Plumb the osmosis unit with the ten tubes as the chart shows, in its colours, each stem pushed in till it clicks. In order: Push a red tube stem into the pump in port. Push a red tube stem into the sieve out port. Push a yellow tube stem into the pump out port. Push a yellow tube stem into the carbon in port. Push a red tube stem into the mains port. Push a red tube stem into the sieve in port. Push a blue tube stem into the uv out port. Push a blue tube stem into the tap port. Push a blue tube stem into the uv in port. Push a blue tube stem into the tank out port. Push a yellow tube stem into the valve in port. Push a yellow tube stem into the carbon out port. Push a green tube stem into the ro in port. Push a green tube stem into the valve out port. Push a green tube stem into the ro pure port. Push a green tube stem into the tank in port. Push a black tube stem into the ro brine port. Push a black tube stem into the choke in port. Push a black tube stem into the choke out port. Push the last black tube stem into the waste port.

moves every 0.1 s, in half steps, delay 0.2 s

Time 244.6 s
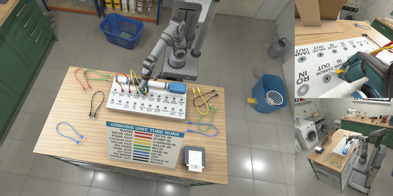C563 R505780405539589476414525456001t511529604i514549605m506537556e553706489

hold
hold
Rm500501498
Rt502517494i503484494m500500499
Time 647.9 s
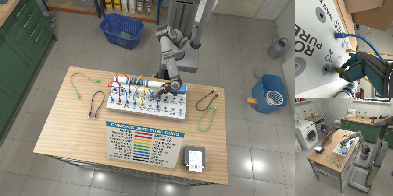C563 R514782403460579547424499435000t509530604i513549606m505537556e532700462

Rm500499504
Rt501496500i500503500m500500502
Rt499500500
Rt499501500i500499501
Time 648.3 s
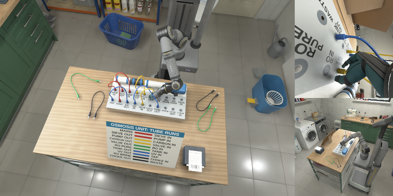C563 R515782403460579547424500435019t513518605i513561605m505536562e532700462

Rt500501500
R504494499500498500500i500499500
R511484497501492498500
R523468492499486498500
R532454488497478495500
R551436483494470492500
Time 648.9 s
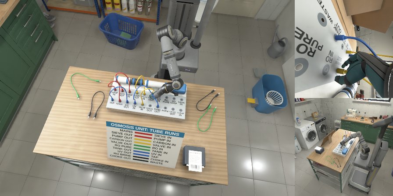C563 R517780402459579545427500432017t513518605i513560605m505537563e533699464

R568418482493462490500e532450557
R582406475489458487500e534450562
R584404468490458485500
R579404456490462483500
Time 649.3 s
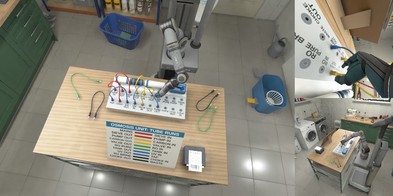C563 R527767399455583532443501418017t513518605i513560605m505537563e538690472

R572406444493470481500
R567406434493476479500
R563406426493478479500e491516474
R556412427493480481500e489520466
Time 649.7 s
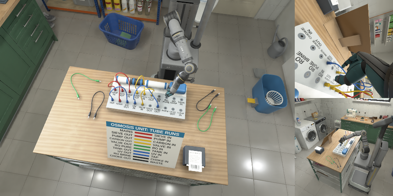C563 R541750389459589519460501408017t513518605i513560605m505537563e542687477

R550420433492482483500e493522460
R543434444494484486500
R533448455494486490500
R521466471496492493500
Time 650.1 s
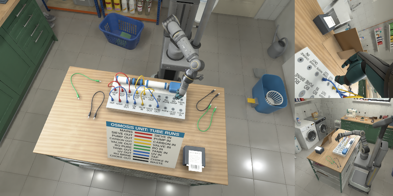C563 R551736377468594511472501404017t513518605i513560605m505537563e540690470

R511482484
R504494495499498498500
hold
hold
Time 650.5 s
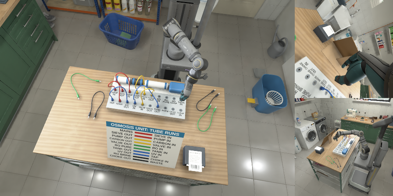C563 R554731373470595508475501403017t513518605i513560605m505537563e541692467

hold
B500504500
B501516500
B502532500
B502547500
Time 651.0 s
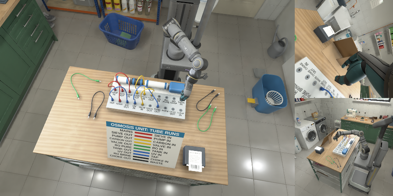C563 R555731373471595508476501403017t513518605i513560605m505537563e543692467

R507500498 B502556500
B503557499
B503551499
B502538500
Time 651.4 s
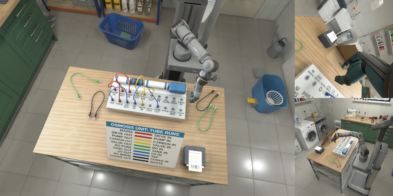C563 R573731369470595508476501403017t513518605i513560605m505537563e563692463

B501521500
hold
hold
hold
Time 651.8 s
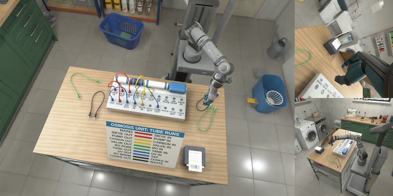C563 R587731366470595508476501403017t513518605i513560605m505537563e573692461

hold
hold
hold
R500504515507498498500
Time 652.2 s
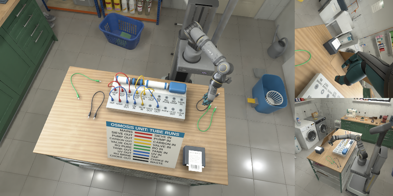C563 R586731366470595508476501403017t513518605i513560605m505537563e573692461

R503510528515496492500
R503516540530492483500
R502518544542488477500
R503522547552484471500
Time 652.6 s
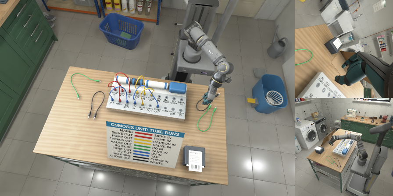C563 R586733370473595512477506403017t513518605i513560605m505537563e571692462

R505526549554480465500
R508530552553478461500e465542469
R510534553549476460500e462546473
R512540553546474457500
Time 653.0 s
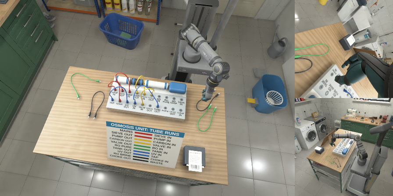C563 R588736379487591538491537408017t513518605i513560605m505537563e567697458

R517546549542474454500
R524556540539474451500
R532566526534474447500
R541572503527474443500
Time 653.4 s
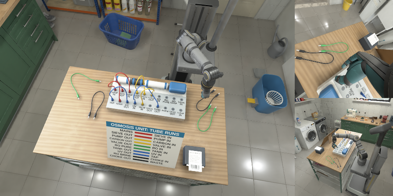C563 R591743389501579561517560422017t513518605i513560605m505537563e560706454

R547574482521474441500
R554572463511476439500
R562572457503476438500
R570564451493480438500e521600448
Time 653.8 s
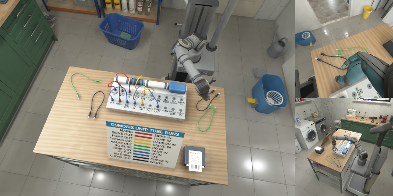C563 R599755389515565574550560437017t513518605i513560605m505537563e557720444

R577558449484482439500
R580554446473484442500
R577554449465486448500
R558556463464490459500
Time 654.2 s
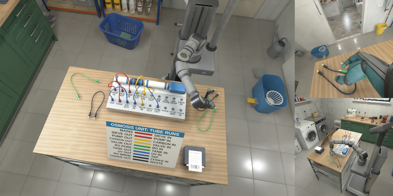C563 R612766381529560575576533444017t513518605i513560605m505537563e562737436

R538558475469494470500
R517556490480496484500
R505548495
R500532500
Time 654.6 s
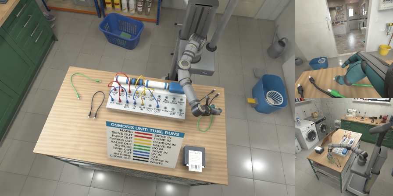C563 R622777374540565564584502446017t513518605i513560605m505537563e565746433

hold
hold
hold
hold
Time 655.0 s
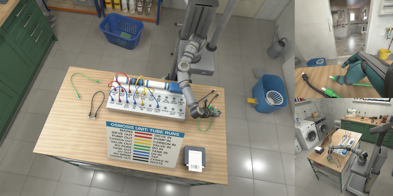C563 R623782374540566563584500446017t513518605i513560605m505537563e565748434

hold
R501518502502500499500
R507538506
R513550514502498499500
R515544519e491528508
R511538520
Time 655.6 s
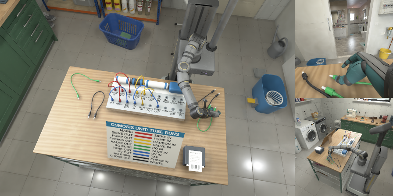C563 R623786375541565564584500446017t513518605i513560605m505537563e565751434

R506530514
R502524507
R501516502
hold
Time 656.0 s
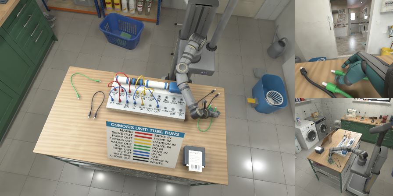C563 R625793378540565564585500447017t513518605i513560605m505537563e564754435

Rt499500500
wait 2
Rt499505500i500496500
hold
Rt499505500i500495500
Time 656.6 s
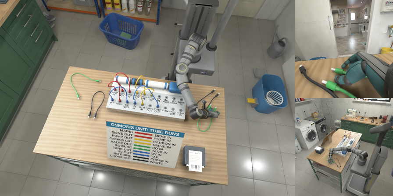C563 R625794378540565564585500447017t514518605i513560605m505537563e564755435

Rt498505500i499495500
Rt498505500i499495500
Rt499505500i500494500
Rt499506499i500492499
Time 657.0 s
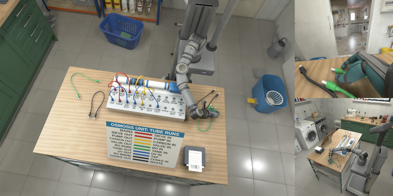C563 R625794378541565564585500447011t514524605i513557606m505537563e564755435

Rt499506499i500492499
Rt499505500i500492500
Rt499503499i500494498
Rt500511496i502486495m500500498
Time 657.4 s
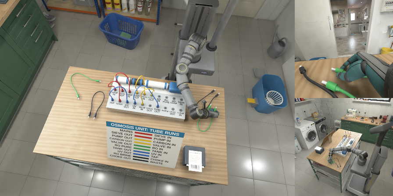C563 R626794378541565564585500447003t514529605i513552606m505537563e564755435

Rt502520491i504479490m500500497
Rt502523490i504478490
Rt502523490i505478490m500500497
R498504501i504478490
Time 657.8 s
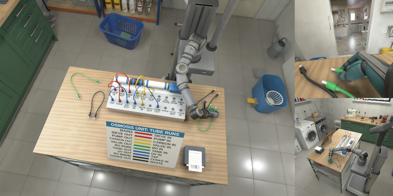C563 R626794378541565564585500447001t514529604i513550605m505537560e564755435

Rm500500497
hold
hold
R499486502m500500497
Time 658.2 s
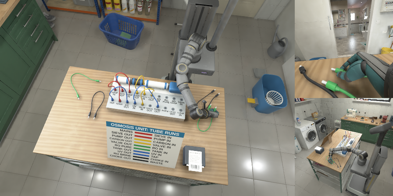C563 R625794378541565564585500447001t514530604i514550606m505537557e564755435

R499468502
R502442501t501519492i503480491
R502424499502502499500t501512496i501487495m500501498
R505406495505510495500t501510497i502489497
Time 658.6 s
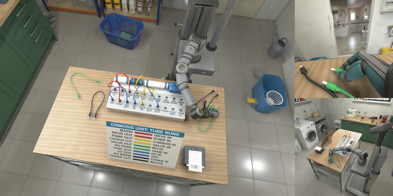C563 R625791378540565564585500447001t514530604i514550606m506537554e563753435

R507396491510520493500
R509390490513528489500i502489496e470468517
R510388488514532487500e472468517
R507390483514536487500t501513496i502488496e471470521
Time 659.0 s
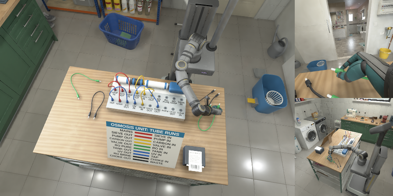C563 R627775377547562563580500441003t513529604i513550606m506538553e560745437

R500390479512538487500t501512496i501490496
R495390474510542488500
R489392472506544487500
R488392470505546489500
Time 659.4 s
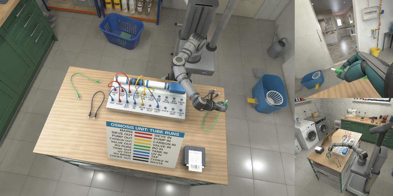C563 R628755373564553556566500425002t513529604i513550605m506538553e555739440

R484394468503548488500
R481394465505548489500
R477396464503548488500e486448534
R472398465503550488500e490444537
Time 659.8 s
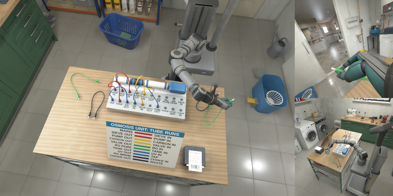C563 R627736367580547537542500409002t513529604i513550605m506538553e551729446

R468398466501554490500t502513496i502487496e493434546
R461400468500558492500t502511497i502489497e499420554
R459402470500562492500
R452404472498564493500t502513495i502486495
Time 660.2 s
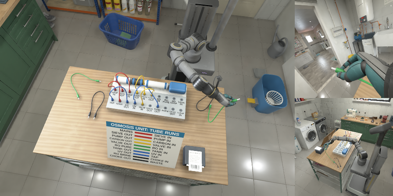C563 R622718360591541511512500401002t513529604i513551605m506538553e550718454

R449406473498564493500t502512496i502488496
R442410477498564493500t502514495i503485495
R437414482498564493500t502516494i503483494
R432422489497566495500t502519493i503481492
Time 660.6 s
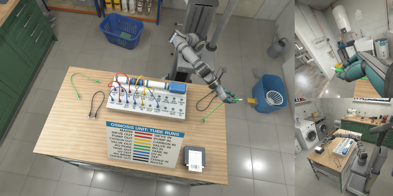C563 R613701353590537476474500403002t514529604i513551606m506538553e556700465

R433430495497566497500t503521491i503479490
R431440501498566499500t503523490i502477489
R430448505498566499500t505523490
R427452508498566499500
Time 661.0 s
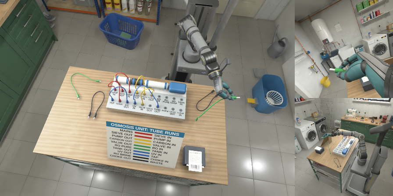C563 R601687350574534442439500421001t512530604i516550606m506538553e573685477

R425454514498566499500t505523490i504479490
R423456522498566499500
R418460527498568499500
R413466529498570499500
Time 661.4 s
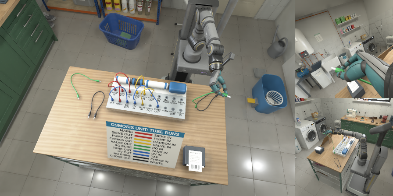C563 R588679351547533418413500450002t514529605i513550605m506538553e591680481

R410472533498570499500
R406478538498570499500
R404484544498568501500
R404492546500568500500
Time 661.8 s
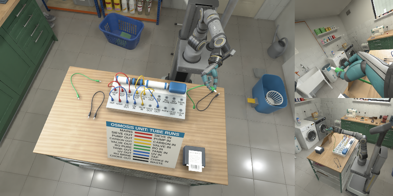C563 R572673356511531406401500489002t514530604i514550605m506538553e592680480

R404498546500566500500
R413502542500560500500
R425502537502552501500e470516460
R444502528502542501500
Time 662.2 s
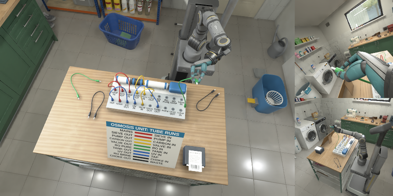C563 R554671364473531409404500528002t515530604i514550605m506538553e589682475

R457504521502532501500
R474504509500520500500
Rt501517494i502484494
R496500501t501511497i501490497
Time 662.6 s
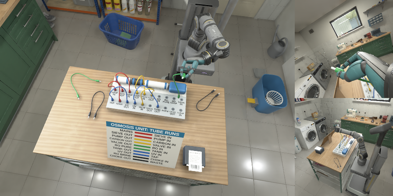C563 R544671369452531418413500550002t515530604i514550605m506538553e585684470

Rt501511496
hold
hold
hold
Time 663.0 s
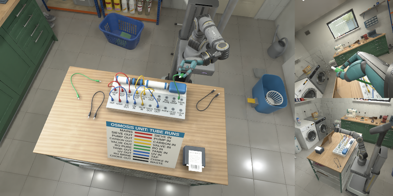C563 R543671370450531419415500552002t514529605i513551606m506538553e585684469

hold
hold
hold
hold
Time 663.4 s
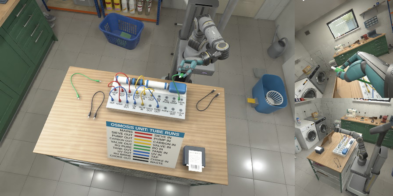C563 R543671370450531419415500552002t515530604i513551606m506538553e585684469

hold
hold
hold
hold
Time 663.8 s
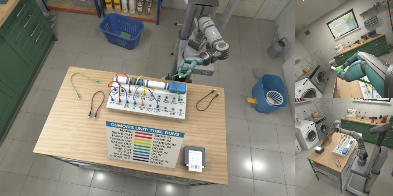C563 R543671370450531419415500552002t515530604i513551606m506538553e585684469

Rt500510497i502488496
hold
hold
hold
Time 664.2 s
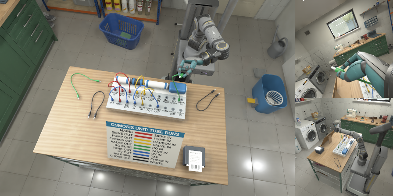C563 R543671370450531419415500552002t514530604i513551606m506538553e585684469

hold
hold
hold
hold
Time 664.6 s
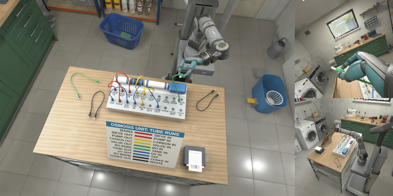C563 R543671370450531419415500552002t514529604i513551606m506538553e585684469

hold
hold
hold
hold
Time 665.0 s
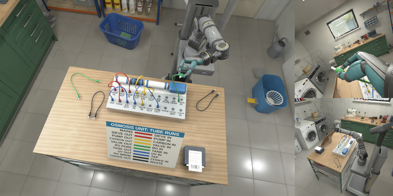C563 R543671370450531419415500552002t514529604i513551606m506538553e585684469

hold
Re510498503
Re520496504
Re528494504
Re529496502
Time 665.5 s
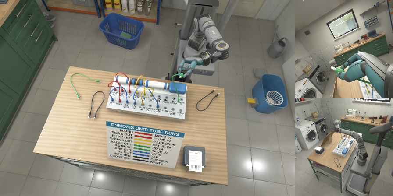C563 R543672370450531419415500552002t514529604i513551606m506538553e586684469

hold
R498500499e523498500
Re525498501
hold
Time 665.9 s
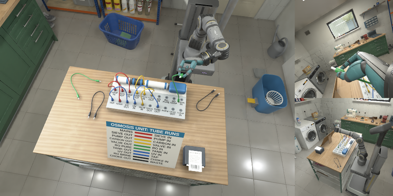C563 R544671370450531419415500552002t514529604i513551606m506538553e590683469

Re523500500
hold
R498498499502500501500e526500497
Re524500496
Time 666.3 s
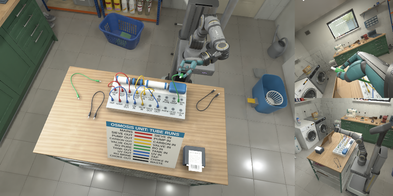C563 R543672370450531419415500552002t514529604i513551606m506538553e595683469

R498500499e528502497
Re526502497
Re526504495
Re527504493
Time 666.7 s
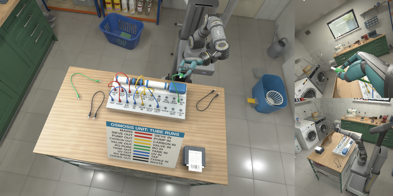C563 R543672370450531419415499552002t514529604i513551606m506538553e599683469

R498500499e529506494
Re532508490
Re536510489
Re539514486
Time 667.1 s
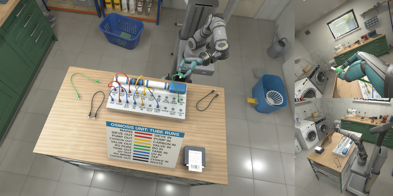C563 R543672370450531419415499552002t513529604i513551606m506538553e604684468

Re542516483
Re543520479
R498512499e541518487
R500534500e534512497
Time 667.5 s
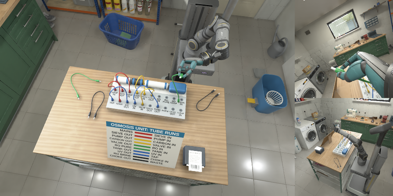C563 R543672370450531419415499552002t513529604i513551606m506538553e611687465

R498566499
R498596501
R498618501
R499630502t502512496i502487495
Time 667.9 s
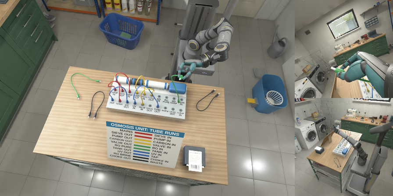C563 R544679370450531419415499552002t513529604i513551606m506538553e617689465

R498624499512498495500t502514495i502485494
R496608499532496490500t503517494i503483494
R494592498550492485500t502519493i503482493
R494580500561490482500t503521491i504480491
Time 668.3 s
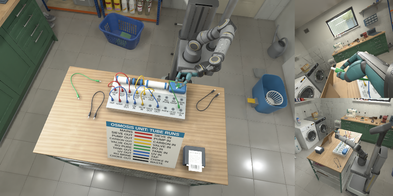C563 R544701370451534420414498552002t514529604i513550605m506538553e623691465

R493576504564490481500t503523490i504477489
R491574508566490481500
R488574513566490481500
R484574518566490481500
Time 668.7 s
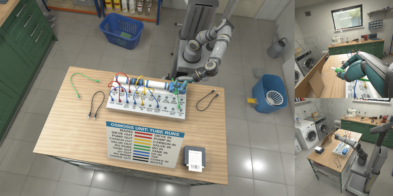C563 R543716371460564435411489545001t514530604i513550606m506538553e615689463

R480570526564490481500
R479568531564490481500
R477564537564488481500
R474562540566488481500t502516494i503484494
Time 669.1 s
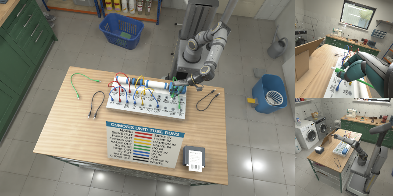C563 R541730375471589464407484534001t514530604i513550606m506538553e610691457

R470558546566490481500t501510496i502490496
R470556548566490481500
R469556550564490481500
R469558550564490481500t500511497
